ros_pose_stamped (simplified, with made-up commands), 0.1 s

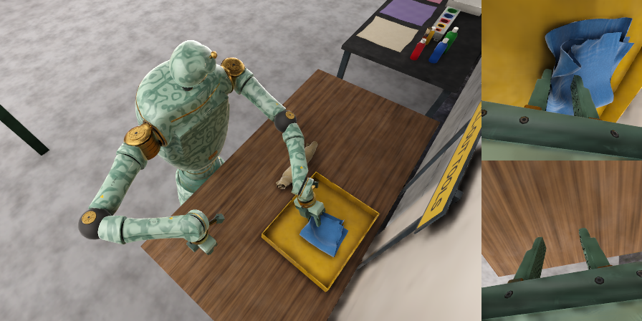R 452 -337 131, 0 0 -100, 100 1 0, 48. L 696 36 27, 45 -3 -89, 89 -3 45, 28. Base. Camera 769 -437 1106, -39 39 -83, 76 65 -5
right_pose: {position: {x: 0.4520, y: -0.3369, z: 0.1314}, orientation: {x: -0.702, y: -0.712, z: -0.002, w: 0.001}}
right_gripper: {position: 0.0482}
left_pose: {position: {x: 0.6961, y: 0.0358, z: 0.0271}, orientation: {x: 0.701, y: 0.674, z: 0.156, w: 0.172}}
left_gripper: {position: 0.0284}
base: {forward: 0.0000, left: 0.0000, turn_left: 0.000}

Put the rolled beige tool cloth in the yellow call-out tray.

right_pose: {position: {x: 0.4520, y: -0.3370, z: 0.1313}, orientation: {x: -0.702, y: -0.712, z: -0.001, w: 0.001}}
left_pose: {position: {x: 0.6957, y: 0.0355, z: 0.0275}, orientation: {x: 0.701, y: 0.675, z: 0.153, w: 0.170}}
base: {forward: 0.0000, left: -0.0001, turn_left: 0.000}
